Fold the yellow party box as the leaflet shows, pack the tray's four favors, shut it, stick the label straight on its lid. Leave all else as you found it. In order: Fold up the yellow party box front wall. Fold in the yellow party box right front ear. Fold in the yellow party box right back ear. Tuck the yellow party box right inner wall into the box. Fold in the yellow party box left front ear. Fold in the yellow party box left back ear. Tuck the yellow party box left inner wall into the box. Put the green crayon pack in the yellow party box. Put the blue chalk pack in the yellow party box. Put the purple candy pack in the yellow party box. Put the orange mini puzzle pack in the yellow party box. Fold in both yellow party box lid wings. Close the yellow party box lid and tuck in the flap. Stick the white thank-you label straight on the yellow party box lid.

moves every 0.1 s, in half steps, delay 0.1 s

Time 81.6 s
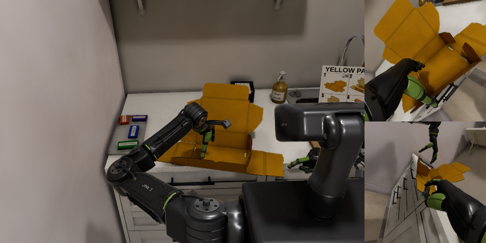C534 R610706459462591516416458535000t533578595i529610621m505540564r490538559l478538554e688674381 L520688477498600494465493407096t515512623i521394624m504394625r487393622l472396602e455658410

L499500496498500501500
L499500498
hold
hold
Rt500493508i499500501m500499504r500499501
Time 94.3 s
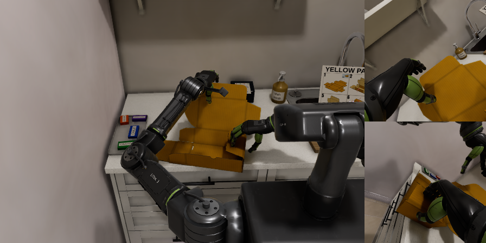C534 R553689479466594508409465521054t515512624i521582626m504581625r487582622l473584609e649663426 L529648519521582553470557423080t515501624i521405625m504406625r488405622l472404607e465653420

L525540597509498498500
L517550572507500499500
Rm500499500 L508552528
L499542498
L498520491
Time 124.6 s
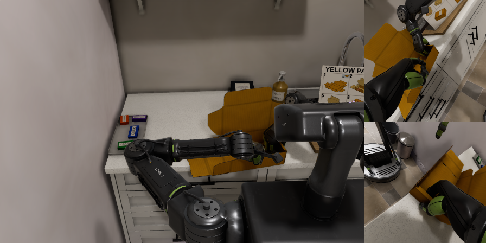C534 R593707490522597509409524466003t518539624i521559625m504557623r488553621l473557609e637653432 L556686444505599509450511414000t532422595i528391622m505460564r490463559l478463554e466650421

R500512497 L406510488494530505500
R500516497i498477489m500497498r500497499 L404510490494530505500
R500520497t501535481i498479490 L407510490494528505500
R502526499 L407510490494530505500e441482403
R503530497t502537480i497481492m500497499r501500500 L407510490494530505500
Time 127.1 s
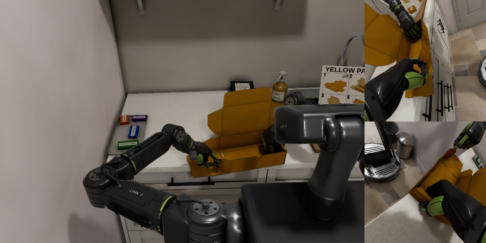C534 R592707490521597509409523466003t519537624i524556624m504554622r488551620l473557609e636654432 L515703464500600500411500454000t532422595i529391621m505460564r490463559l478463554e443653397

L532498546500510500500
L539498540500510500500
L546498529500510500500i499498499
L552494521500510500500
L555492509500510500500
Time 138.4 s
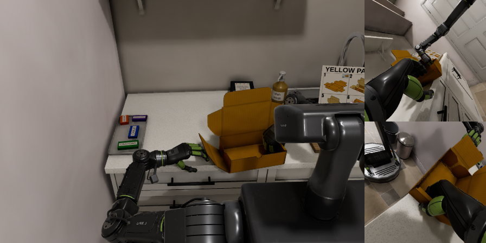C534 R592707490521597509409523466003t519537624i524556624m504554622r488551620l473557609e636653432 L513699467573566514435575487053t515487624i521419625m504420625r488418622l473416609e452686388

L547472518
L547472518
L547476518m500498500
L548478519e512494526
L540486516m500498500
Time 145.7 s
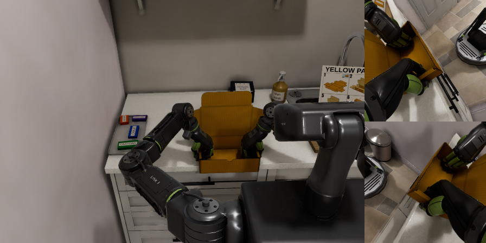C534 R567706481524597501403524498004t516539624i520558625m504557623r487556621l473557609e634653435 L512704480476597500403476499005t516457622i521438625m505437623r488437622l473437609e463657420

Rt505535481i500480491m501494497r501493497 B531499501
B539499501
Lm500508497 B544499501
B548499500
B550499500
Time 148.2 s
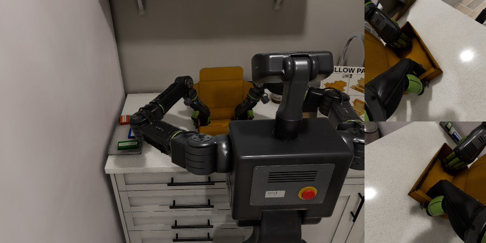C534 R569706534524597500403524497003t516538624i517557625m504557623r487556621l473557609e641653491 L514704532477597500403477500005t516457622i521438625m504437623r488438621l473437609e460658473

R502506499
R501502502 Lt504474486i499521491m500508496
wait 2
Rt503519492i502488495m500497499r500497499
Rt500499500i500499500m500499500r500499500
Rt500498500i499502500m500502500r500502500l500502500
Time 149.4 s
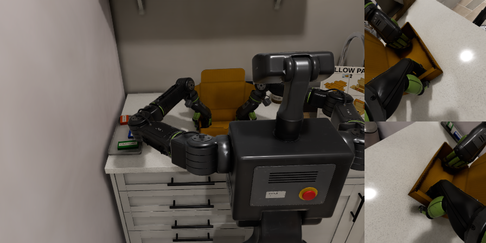C534 R570707533524597500403524497025t516526624i518564624m504568624r487566621l473566609e641654491 L515705532477597500403477500005t516458622i522438625m504438623r488439621l473437609e460659473

Ri503511501
Rt500501500i504510501m500501501
Ri504509502
Rm500501501 L502504499
R500502494m500501501
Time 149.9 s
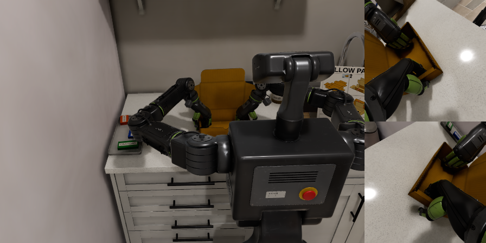C534 R570707533524597500403524498029t515525624i522571624m504568625r487569622l473571609e641654491 L515705532477597500403477500005t516458622i522438625m504438623r488439621l473437609e460659473

R500502494i501507502
Ri501506502
hold
R499482496i500505502
R500446497
R499412498i498497500
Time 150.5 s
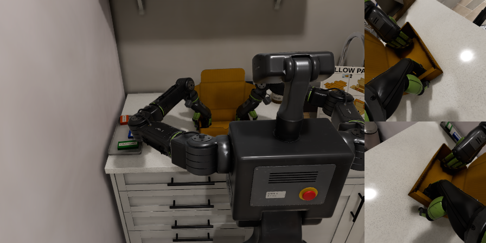C534 R570704533524597500403524497032t515525624i523576627m504569626r487569622l473571609e641653491 L515705532477597500403477500005t516458622i522438625m504438623r488439621l473437609e460659474

R500400497i498493498e495446504 Le503500503
R493420492501506502500i499493498
R479460484505520506500
R465486477508530509500i500498500
R464494476506534510500
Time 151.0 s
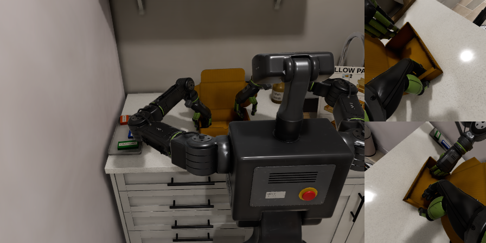C534 R566686531521598501402521507029t515525624i521569625m504569626r487569622l473571609e641643491 L515705532477597500403477500005t516458622i522438625m504438623r488439621l473437609e460658474

R462494474506534510500
R461494476508532512500
R461494476509532511500
R462494474509534511500
R462494474508534512500e491486502
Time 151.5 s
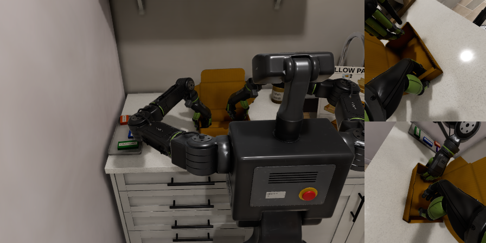C534 R554685524511599503409509540029t515525624i521568625m504569626r487569622l473571609e643642491 L515705532477597500403477500005t516458622i522438625m504438623r488439621l473437609e460658474

R462494474508534512500
R461492476506532510500
R461494476506532510500 Lt502474486m500507497r500504499
R462498474508534512500
R461506473508534512500
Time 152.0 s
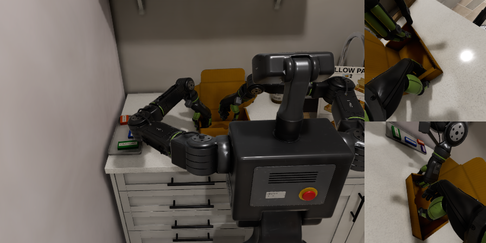C534 R544684519503600507423498563029t515525624i521568625m504569626r487569622l473571609e638640492 L515705532477597500403477500005t516458622i522438625m504438623r488439621l473437609e460658474

R461510473508534512500
R461512473509534511500
R462512472508532509500
R460512471506532510500
R461510473508532512500
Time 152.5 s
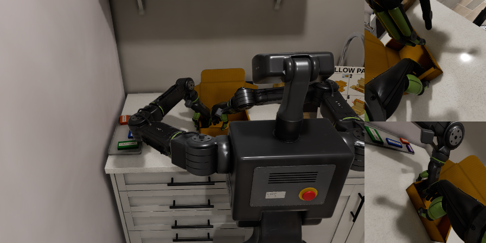C534 R533687512496599514446486583029t515525624i521568625m504569626r487569622l473571609e626642494 L515705532477597500403477500005t516458622i522438625m504438623r488439621l473437609e460658474

R461510473508534512500
R471508478507526508500
R488504489504512505500
hold
R504498499500500500500
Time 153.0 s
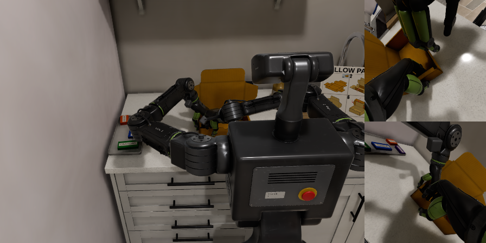C534 R525689508493598520466479592029t515525624i521568625m504569626r487569622l473571609e612646494 L515705532477597500403477500005t516458622i522438625m504438623r488439621l473437609e461658474

hold
hold
Rt504502500i500504501
Rt528515497i501523500m500512503r500505501l499501500
Rt547535485i503550491m500542502r499525502l497509500
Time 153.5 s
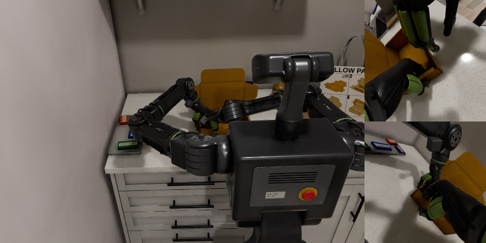C534 R525689508493598520466479592029t517526624i521570626m504569626r487569622l473571609e612646494 L515705532477597500403477500005t516458622i522438625m504438623r488439621l473437609e461658474

Rt547552469i504560479m500570487r497547496l492527495
Rt522560457i504548476m501567476r496558484l489542483
Rt497549461i503528480m501545473r497550476l491537481
Rm500527478l495525482
Rt495509492i501503497m499514488 L505506493
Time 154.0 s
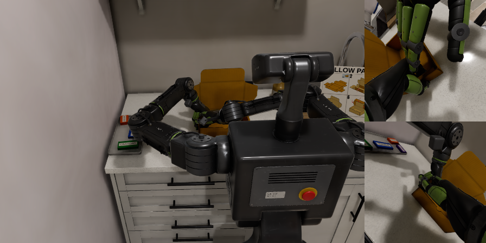C534 R525690506493598518465480592027t565596579i526639601m507638616r483629612l461614593e612646493 L514705533477597499403477499005t516458622i522438625m504438623r488438621l473437609e461658474

Rt497498505i501493507m497489505r500497502l500503497
Rt493489513i502482515m498434506r503446520l502478514
Rt483483517i502477517m498405471r506403496l511434511
Rt476481514i502482512m500420442r507407456l516419479
Ri501489506m500464447r502447441l513441454
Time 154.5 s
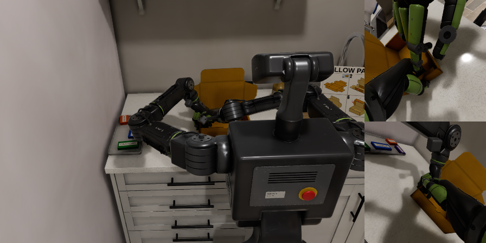C534 R525689508493598520466479592000t549589590i529622615m505555609r491566614l468577604e612646494 L515705532477597499403477499005t516458622i521438625m504438623r488439621l473437609e461658474

Rt488493503i500491504r500488461l508478459
Rm500500493r501502487l503499480
Rt499498500m500501495r501501494l501502494
R501502504l500501496e500496500 Lt501480491i499516494m501505498r501503499
R499510514500496500500e506502500 Lt500488495i499512496m501503499r501502500
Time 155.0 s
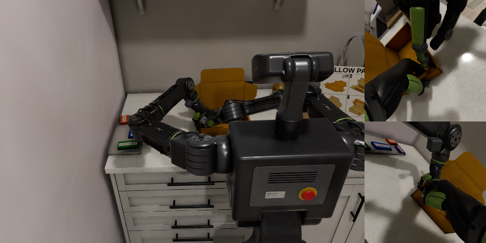C534 R525689508493598520466479592000t533579595i529611621m505540565r490538560l478537556e612646494 L515705532477597500403477499005t516458622i521438625m504438623r488439621l473437609e461658474

R499516517r500500499e506506500 Lt500492497i499509497m500502499
R501520507t499500500 Lt499495499i499508498m500501500r500501500
R502520499 L500508494t499496499i500506498
R503520495 L500512494t499497499i500505498m500499500
R506520495 L499516496t500497499m500499500
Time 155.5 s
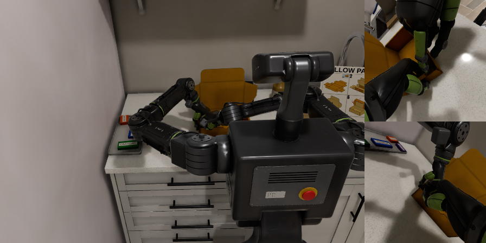C534 R525695510493598520464479591000t532578595i529611621m505540564r490538559l478537554e613648493 L515705532477597500403477499007t515460623i521439624m504438623r488439621l473437609e460658474

R508520493 L499520496t500498499i500504499r500499500
R506524492i500498501 L499520496i500503500m500497502
R506528495i500497502 L497520497i500501500r500501500
R507532496i500495502 Lr500501500
R509536495495500497500i500493503 Li500499501
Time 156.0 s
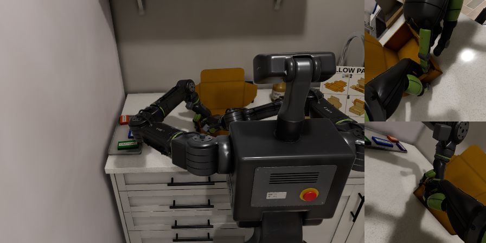C534 R526698509491597522464476590000t532578595i530619617m505540564r490538559l478537554e614651493 L515707532477597500403477499010t514462623i521441623m504435624r488439621l473437609e461659474

R510540497i499489505 Lt501496500
R510542497i498485507 Lm500499501
R509540498i497481509 Lt502497499
Ri497478511 Lt502496499i500501500l500501500
Ri497473513 Lt502495499
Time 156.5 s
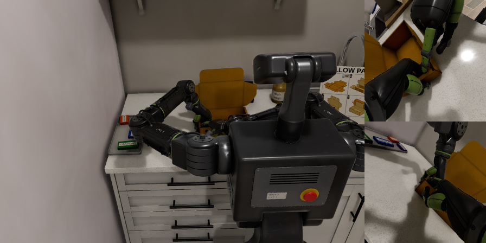C534 R527702508488596525465472589000t532578595i531630610m505540564r490538559l478537554e615654493 L515707532477597500403477499009t514462623i521440624m504436624r488440621l473437609e461660474

Ri497472514
Ri497469515
Ri497465515
Ri497463515 Li500502500l500501500
R503512500i497462515e490488501
R503492500i497459515e491476502
R502476499i496459514
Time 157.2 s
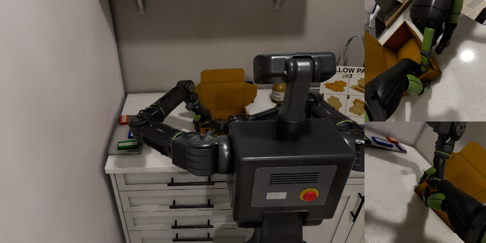C534 R527701508488596526465472589000t532578595i530626613m505540564r490538559l478537554e615654493 L515708532477597500403477500009t515462624i521440624m504436624r488440621l473439609e461660474

R502462499
R502450496i498483503
R503442492i499489501 Lt501495498
R525444492500492500500i499493500 L497508497t500498499i500501500m500499500
R554458499500484500500i501513497e571470503 L497506497t500501500i500499500
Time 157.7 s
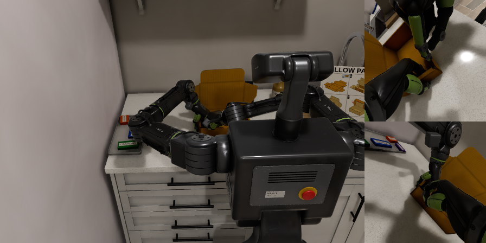C534 R527691509492598520464479591000t532578595i527589626m505540564r490538559l478537554e615647494 L515708532477597500403477500008t516461624i521440624m504436624r488440621l473439609e461659473

R574466503500478500500i502518496 L499502498t500503500i500498500m500498500r500497500l500497500
R579468500500476500500i502517496 L499498498t500505500i500495500m500495500r500495500l500495500
R583476505500478500500i501510497 Lt500512501i500491501m500491501r500491500l500489500
R588486511501480502500 L500496497t500511501i500489501m500489501
R592494516501480502500e620500458 L502498496i500489501m500490501
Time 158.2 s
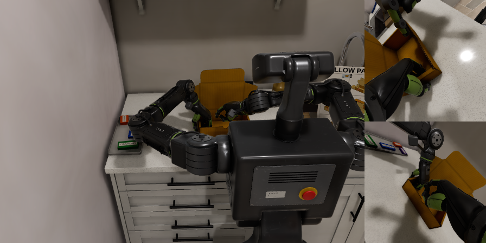C534 R545682509489598519448478583000t532578595i529607622m505540564r490538559l478537554e639642492 L515707532477597500403477500018t515467624i521437624m504432624r488435621l473434610e461659473

R597496517501480502500i500501500e618500447 Li500490501m500492501
R597496517501482502500e611500439 Lt500502500m500494501
R595496516501482502500e602498431 L503500497i500493501e503500503
R589496527501480502500 L503474497m499496502
R585500538500476503500 L502436499i500496501
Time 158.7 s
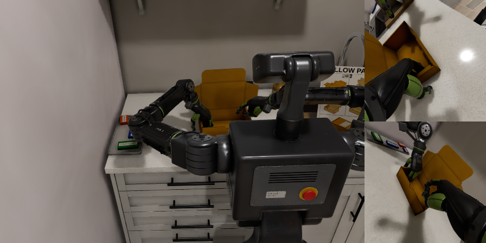C534 R569681514484597518435476572000t532578595i529610621m505540564r490538559l478537554e669642477 L515707532477597500403477500035t515475624i521427625m504423625r488430622l473428609e460659473

R582496546500476503500 L500404500i500504500m500504500
R580498547501476502500 L500400497t500506500i500501500m500503499r500494500l500494500
R556498534501484502500 L489426491502490496500t500516500i500491500m500493499r500484500l500486500
R525498513501492502500 L471464485504478489500r500487500
L457488481503470485500m500492500r500490500
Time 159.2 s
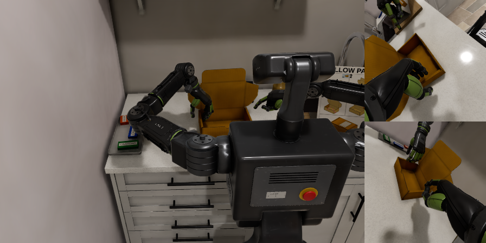C534 R590681525479596515423474558000t532578595i529610621m505540564r490538559l478537554e683642464 L514687531477597500403477497043t515481625i521423626m504422625r488424622l472422610e460651474

L455494478504468483500l500496499
L456494477505468485500l500498500
L459492477505470485500e455498441
L461492478503470485500e458496439
L459492480503468485500e462492440
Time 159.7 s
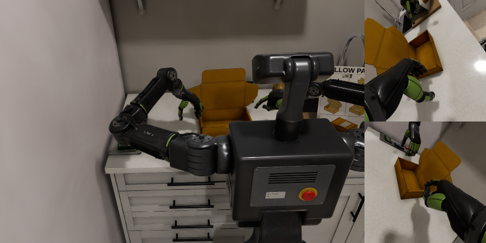C534 R590681525479596515422474557000t532578595i529610621m505540564r490538559l478537554e683642463 L503685526492600499405492469062t515492624i521415626m504415625r488414622l472412609e446653459

L452496481502468490500e465494438
L443500483502466496500
L437502485502466499500
L434504485500464500500
L437500485500464500500
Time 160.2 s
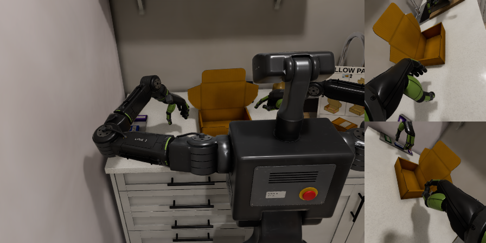C534 R590681525479596515422474557000t532578595i529610621m505540564r490538559l478537554e683642463 L488685522500600500421500439062t515492624i521415626m504415625r488414622l472412610e436650440

L439500484500466503500
L436500484500466503500
L436502484500466500500
L439502484500466500500
L439500484500464500500
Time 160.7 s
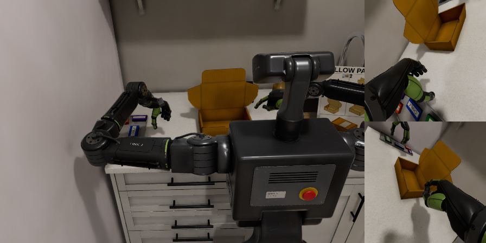C534 R590681525479596515422474557000t532578595i529610621m505540564r490538559l478537554e683642463 L472685519500600500442500418062t515492624i521415626m504415625r488414622l472412610e433646429

L437504485500464500500
L437508485501466502500
L437510485501466502500
L439512484500466500500
L439512484500464500500
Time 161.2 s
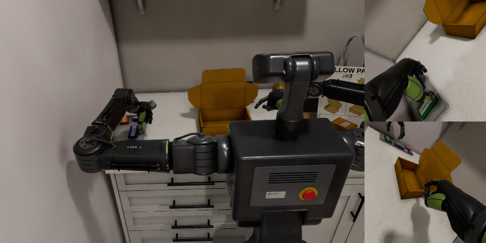C534 R590681525479596515422474557000t532578595i529610621m505540564r490538559l478537554e683642463 L453688515500600500474500403062t515492624i521415626m504415625r488414622l472412610e432642416

L437514485500464500500
L436514484500464503500
L439512484500466503500
L457508490501476502500
L482502494
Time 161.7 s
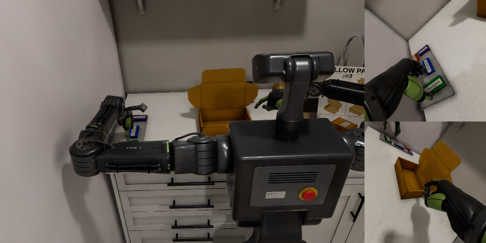C534 R590681525479596515422474557000t532578595i529610621m505540564r490538559l478537554e683642463 L436692511500600500506500400062t515492624i521415626m504415625r488414622l472412610e432639411

L500498497500498500500
L503496497
hold
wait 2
R502500496 L502494496
L502492496
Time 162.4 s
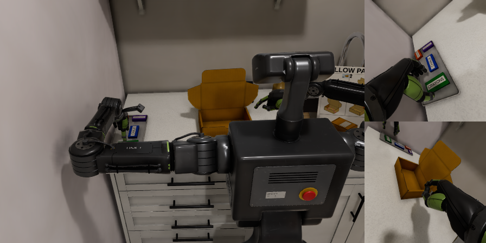C534 R590681525479596515422474557000t532578595i529610621m505540564r490538559l478537554e683642463 L435692511500600500508500400062t515492624i521415626m504415625r488414622l472412610e432639411

R503500497
L503496497
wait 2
Lt500501500i500498500
Lt500506501i501493501m501496501r500508499l500502500
Lt500513501i502489501m501489501r500531486l503521499
Lt500517499i502484499m502483500r501541467l506544483
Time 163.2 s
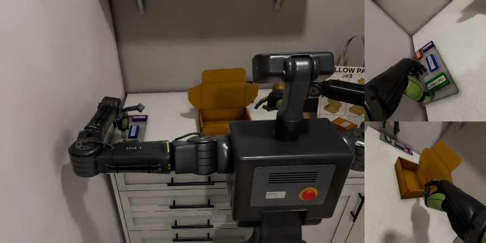C534 R590681525479596515422474557000t532578595i529610621m505540564r490538559l478537554e683642463 L435692511500600500508500400069t515495625i521410626m504412626r488419621l473414610e432638410

Lt500514497m502483499r502536453l506546460
Lt500508498i501491498r502517462l504527455
Ll501506469
Ll500499488
Lr500500498
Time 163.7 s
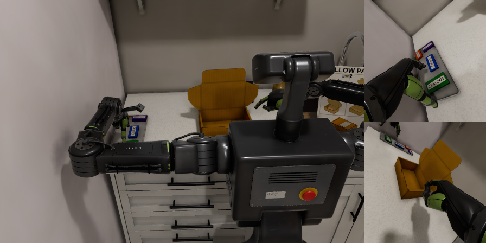C534 R590681525479596515422474557000t532578595i529610621m505540564r490538559l478537554e683642463 L435692511500600500508500400096t515512623i523396625m506394625r490461571l479462564e432638410

Rt500498503m500500501 Lr500500498l501500498
Rt499482517i497499501m500499514r500499503l501499502 Lr500500498
Rt493452531i495498502m500513543r500498527l502495514 Lr500500498
Rt488426527i493495503m499547557r497530559l500509543 Lr500500498l500500499
Rt487434514i495497502m499558545r497561558l494544552
Rt488451499m499549520r497566536l493567534 Lr500499499l500499499
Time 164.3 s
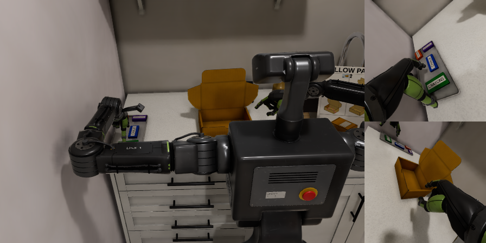C534 R590681525479596515422474557027t527537624i524608623m505550606r490535587l479532571e683642463 L435692511500600500508500400096t515512623i523396625m506394625r490461568l479462561e432638410

Rt493475495m499525502r500546507l495559507 Lr500499499
Rt496488497m500515499r500519498l498528495
Rr500508498l500509496
Rm500505500l500505497
hold
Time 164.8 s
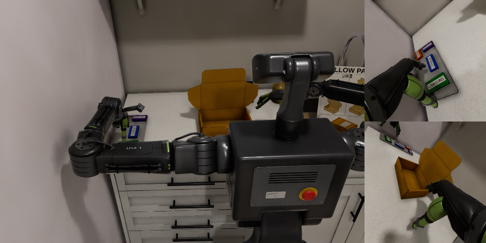C534 R590681525479596515422474557096t515488623i521606624m504605625r487605622l472601604e683642463 L435692511500600500508500400096t515512623i523396625m506394625r490460566l479461560e432638410

Rl499504498 Lt500497501i500503501m500504500
L503502497t500489501i500512500m500512500
L503506497t500488501m500512500
L503510500t500487500i500509499m500512500
L503510500t500489500i500508500m500512500
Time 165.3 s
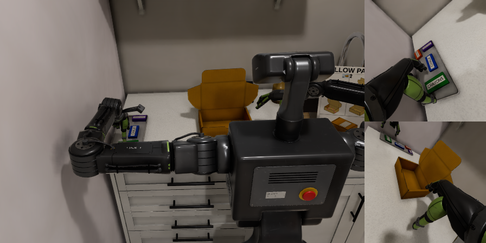C534 R590681525479596515422474557096t515488623i521606624m504606625r487607622l472604602e683642463 L435694511500600500508500400078t515500624i523408625m506406625r490460566l479461560e432639411

L502510499t500495500m500505500
L503510497t500495500m500505500
L503510497t500495500i501500500m500501500r500500499l500500499
L504510499t500498500i501501500m500502500
L503510500t500497500i500501500m500502500
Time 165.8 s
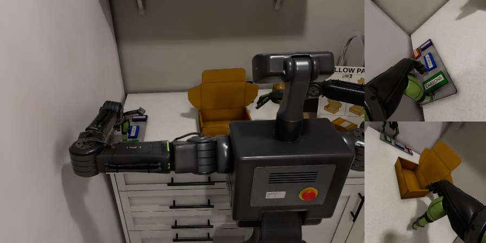C534 R590681525479596515422474557096t515488623i521606624m504606625r487607622l472604602e683642463 L435697511500600500508500400062t515491624i524414626m506414625r490460566l479461559e432639411

L503510500t500501500
L502508499m500501500
L502510499t500501500l500500501
L502514499
L503518497
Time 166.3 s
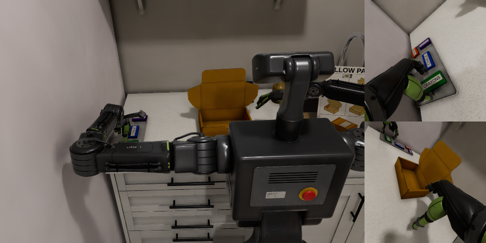C534 R590681525479596515422474557096t515488623i521606624m504606625r487607622l472604602e683642463 L436700511500600500508500400061t515491624i523415626m506415625r490460566l479461559e432639412

L503526497
L503530497
L503522500
hold
hold
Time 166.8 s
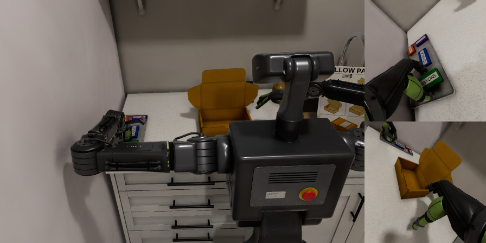C534 R590681525479596515422474557096t515488623i521606624m504606625r487607622l472604602e683642463 L436707511500600500508500400061t515491624i523415626m506415625r490460566l479461560e432640413

Lt500497500i500502500m500504500
Lt500495500i500504500m500505500
Lm500505500
Lt500496500i500504500m500505500
Lt500496500i500505500m500505500
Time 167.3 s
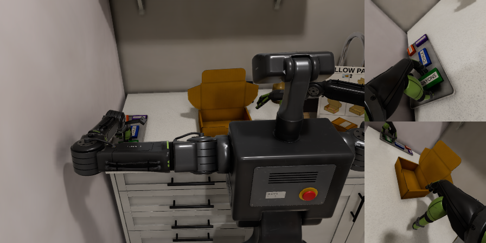C534 R590681525479596515422474557096t515488623i521606624m504606625r487607622l472604602e683642463 L436707511500600500508500400053t515487624i523419626m506420625r490460566l479461560e432640413

Lt500496500i500505500m500505500
Lt500496500i500505500m500505500
Lt500496500i500506500m500505500
Lt500501500i500506500m500501500
Lt499500500i500502500m500501500
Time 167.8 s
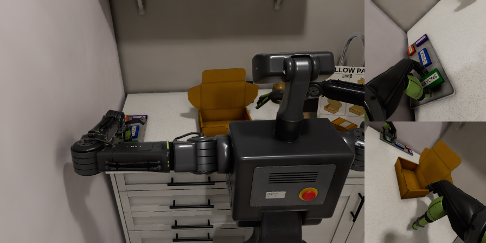C534 R590681525479596515422474557096t515488623i521606624m504606625r487607622l472604602e683642463 L436707511500600500508500400043t515483625i523426626m506426626r490460566l479461560e432640413

Lt500494499i500502499m500502499l500500499
Lt501488499i500503499m500505499r500499498l501500497
Lt501486498i500505499m500506498r500500497
Lr500500497
Li499507499m500507498r500500497l501500497
